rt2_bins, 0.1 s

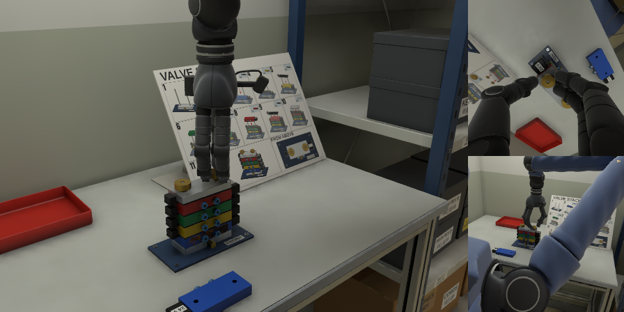R 633 -180 141, 1 0 -100, -60 80 0, 28, tips 0 -26 176, 15 25 178, -15 25 178. Base. Camera 152 331 427, 61 -71 -36, -76 -65 0

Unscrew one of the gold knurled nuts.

0 128 128 128 128 128 92 207 128 128 128 128 128 128 128 128 128 128 128 128
